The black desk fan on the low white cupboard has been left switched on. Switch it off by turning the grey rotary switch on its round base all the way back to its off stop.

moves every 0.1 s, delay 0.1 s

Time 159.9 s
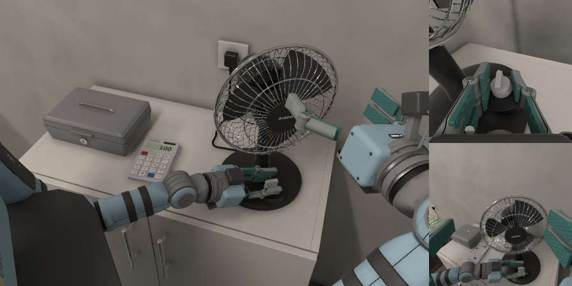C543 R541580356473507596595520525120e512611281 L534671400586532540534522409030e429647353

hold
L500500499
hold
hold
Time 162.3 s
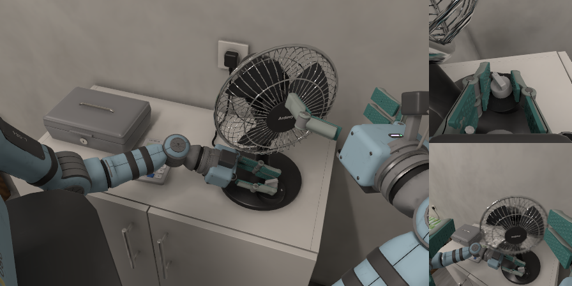C543 R541580356473507596595520525120e512611281 L533671400594532489481522404030e428643377

L500500499500495500496
L500501499500489500500
L500501499500485500500
L500501498500484500500
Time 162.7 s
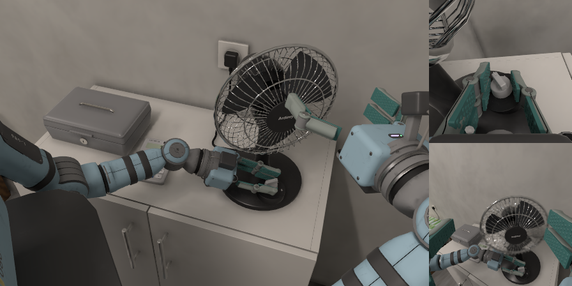C543 R541580356473507596595520525120e512611281 L533671400595532497489522403030e427644373

L500501498500484499500
L500501498499485499500
L500501498499487500500
L500501498500488500500
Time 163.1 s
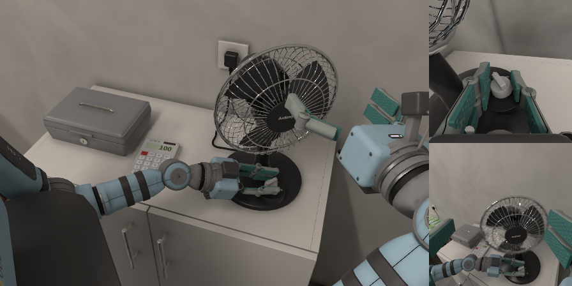C543 R541580355473507596595520525120e512611281 L534671400592532521515522404030e426647362

L500501498500489500500
L500500499500490500500
L500500499500493500500
L500500499500496500500
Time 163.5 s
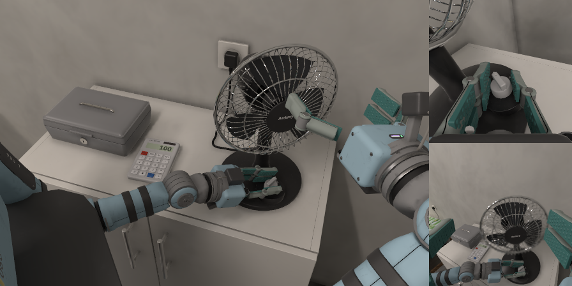C543 R541580356473507596595520525120e512611281 L534671400586532540534522409030e429647353

hold
L500500499
hold
hold
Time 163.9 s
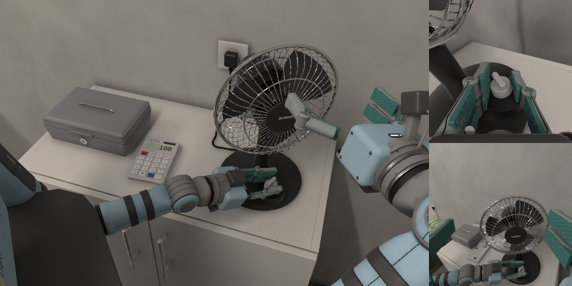C543 R541580356473507596595520525120e512611281 L534671400585532542536522409030e430646352

hold
hold
hold
hold
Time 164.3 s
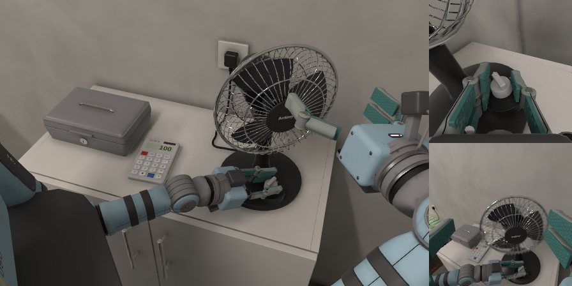C543 R541580356473507596595520525120e512611281 L534671400585532542536522409030e430646352

hold
hold
hold
hold
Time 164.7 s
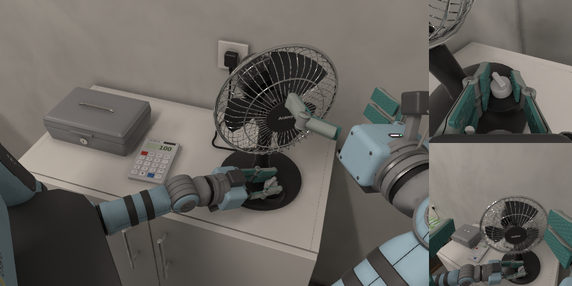C543 R541580356473507596595520525120e512611281 L534671400585532542536522409030e430646352

hold
hold
hold
hold
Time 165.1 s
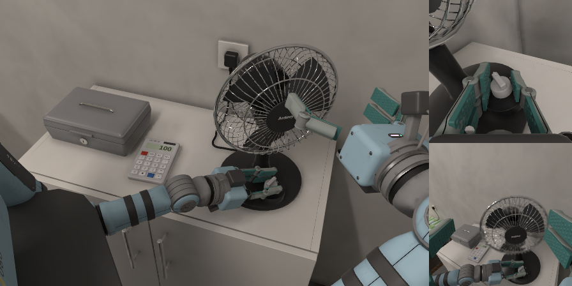C543 R541580356473507596595520525120e512611281 L534671400585532542536522409030e430646352

hold
hold
hold
hold
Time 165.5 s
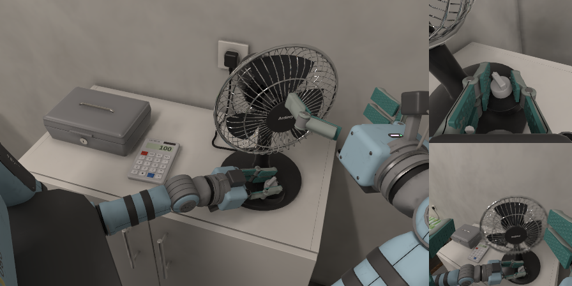C543 R541580356473507596595520525120e512611281 L534671400585532542536522409030e430646352

hold
hold
hold
hold
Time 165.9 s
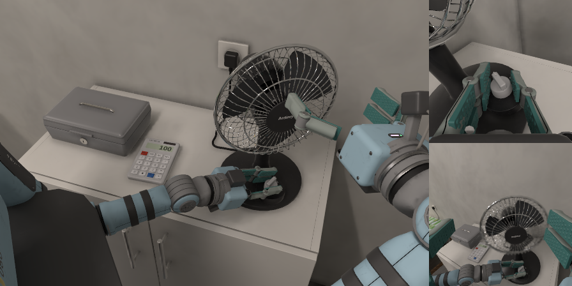C543 R541580356473507596595520525120e512611281 L534671400585532542536522409030e430646352

hold
hold
hold
hold
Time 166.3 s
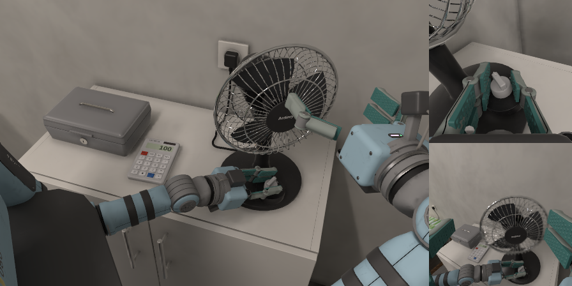C543 R541580356473507596595520525120e512611281 L534671400585532542536522409030e430646352

L500500499500499500510
hold
L500500499
hold
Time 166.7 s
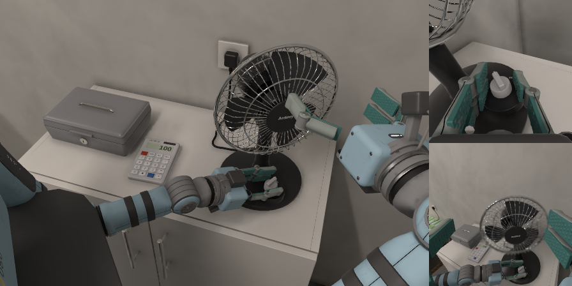C543 R541580356473507596595520525120e512611281 L534671399585532542537523410040e430646352

L500500500500501500500
L499501500499504500500
L499500501500507500500
L499500501500509500500
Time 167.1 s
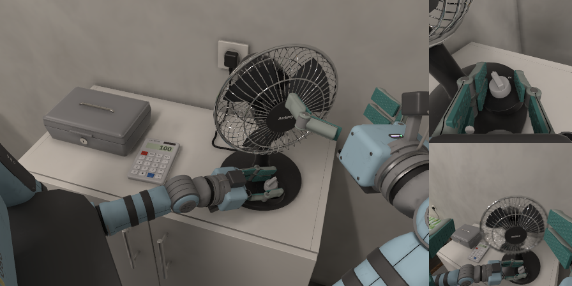C543 R541580356473507596595520525120e512611281 L534671399586532539533522408040e429647354

L500500501500511500500
L500499501500512500500
L499499501500513500500
L499500501500515499500
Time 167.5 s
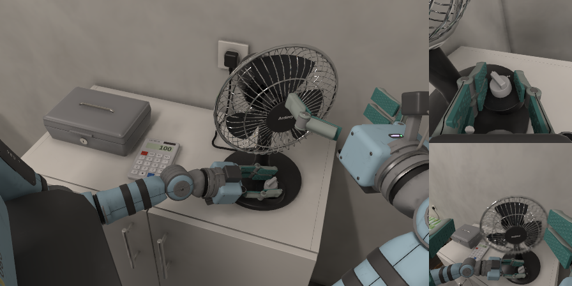C543 R541580356473507596595520525120e512611281 L534671400592532524517522404040e426647361

L500500501500517499500
L500499502500518500500
L499499502500518500500
L499500501500514500500
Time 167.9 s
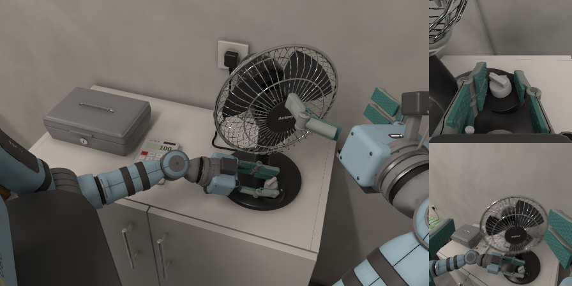C543 R541580356473507596595520525120e512611281 L533671400595532501493523403040e427645373

L500499501500510500500
L500499500500506500500
hold
hold
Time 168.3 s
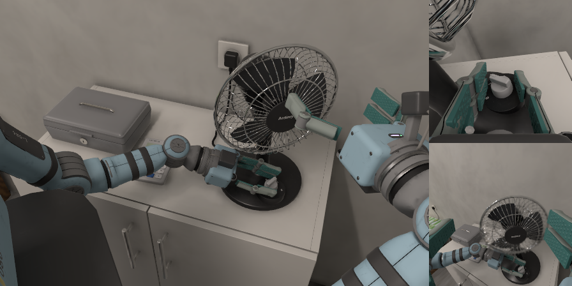C543 R541580356473507596595520525120e512611281 L533671401594531488481523405040e428643377

L500500500500500500489
hold
hold
hold
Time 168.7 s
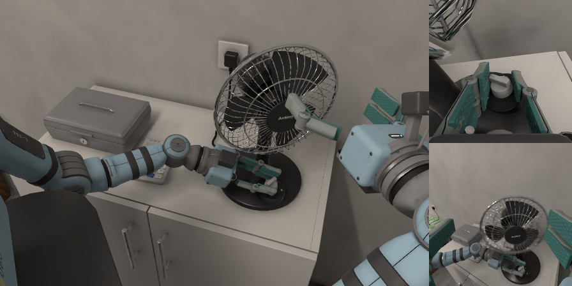C543 R541580356473507596595520525120e512611281 L533671401594531488481523405032e428643377

hold
L499500499500495501497
L500500499500489501500
L500500498500485500500
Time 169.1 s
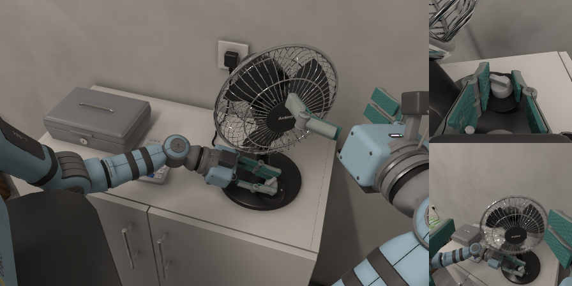C543 R541580356473507596595520525120e512611281 L533671401594532494486522404032e427644374

L500500498500484499500
L500500499499484499500
L499500499499484499500
L499500499500486500500
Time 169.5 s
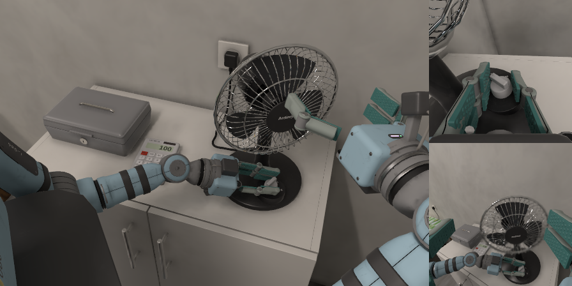C543 R541580355473507596595520525120e512611281 L534671400593532518511522403030e427647362

L499500498500487500500
L499500498500489500500
L499500498499490499500
L499500499499492499500
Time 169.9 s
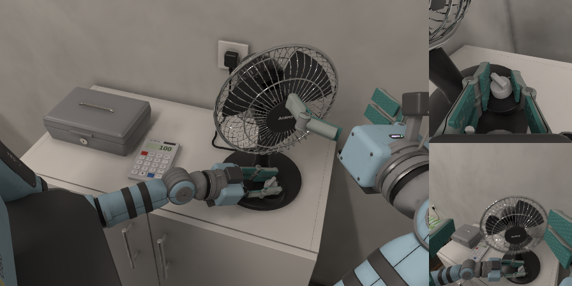C543 R541580356473507596595520525120e512611281 L534671400588532536530523407030e429647354

L499500499500496500510
L499500499500498500500
hold
hold
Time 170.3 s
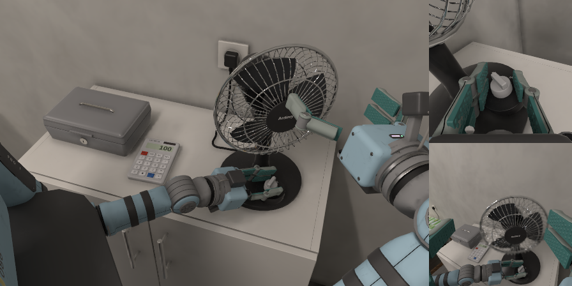C543 R541580356473507596595520525120e512611281 L534671400585531543537522410041e430646352

L500500499500501500500
L500500500500503500500
L500500501500506500500
L500500501500509500500
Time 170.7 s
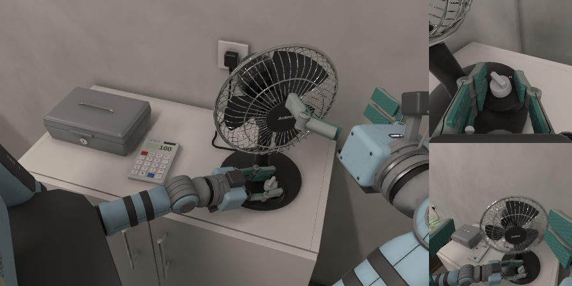C543 R541580356473507596595520525120e512611281 L534671400586532541535522409041e429647353

L499500500500511500500
L499500501500512500500
L499499501500512500500
L500500501500513500500
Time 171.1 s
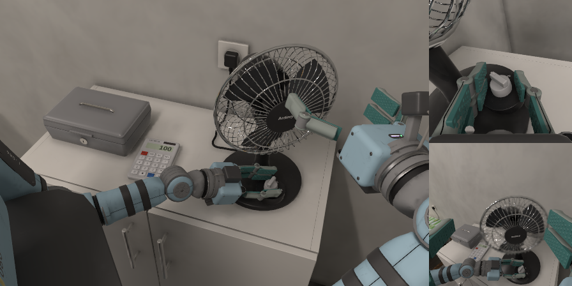C543 R541580356473507596595520525120e512611281 L533672400591532525519522404041e426647361

L500500501500515500500
L500499501500516500500
L499499501499517500500
L499499501499514500500
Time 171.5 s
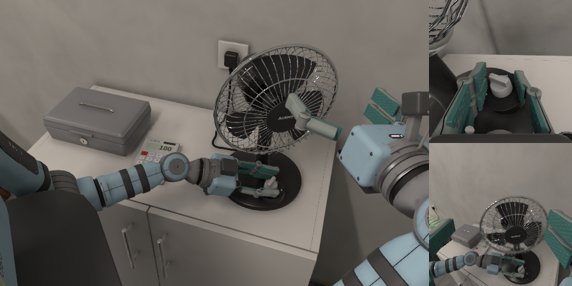C543 R541580356473507596595520525120e512611281 L533672400595532504497523403041e426645371

L499499500500510500500
L500500500
L500499500500502500500
hold
